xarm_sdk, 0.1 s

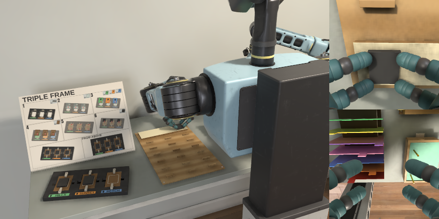R 399 -215 240, 0 1 -100, 0 -100 -1, 45, tips 19 -30 115, 19 30 115, -19 30 115, -19 -30 115. L 576 60 6, 0 0 -100, -1 100 0, 24, tips 19 20 109, 19 -20 109, -19 -20 109, -19 20 109. Base. Camera -674 511 726, 87 -27 -42, -32 -95 -5
right.set_servo_cartesian([398.7, -214.9, 240.0, -179.6, -0.2, 0.0])
right.set_gripper_position(339)
right.move_thumb(18.6, -30.5, 114.6)
right.move_index(18.6, 30.2, 114.6)
right.move_middle(-18.6, 30.2, 114.8)
right.move_ring(-18.6, -30.4, 114.5)
left.set_servo_cartesian([576.3, 60.4, 5.5, -179.8, 0.0, -179.5])
left.set_gripper_position(181)
left.move_thumb(18.6, 20.0, 109.2)
left.move_index(18.6, -20.0, 109.1)
left.move_middle(-18.6, -19.9, 109.2)
left.move_ring(-18.6, 20.3, 108.5)
base.move(0.0, 0.0, 0.0)

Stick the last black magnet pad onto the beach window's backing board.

right.set_servo_cartesian([398.8, -214.9, 240.0, -179.7, -0.1, 0.0])
right.move_index(18.6, 29.5, 114.8)
right.move_middle(-18.6, 30.6, 115.1)
right.move_ring(-18.6, -30.2, 114.2)
left.set_servo_cartesian([576.4, 60.9, 7.7, -179.9, 0.0, -179.4])
left.set_gripper_position(67)
left.move_thumb(18.6, 15.7, 106.9)
left.move_index(18.6, -14.3, 106.3)
left.move_middle(-18.6, -14.3, 106.3)
left.move_ring(-18.6, 18.7, 106.9)
base.move(0.0, 0.1, 0.0)
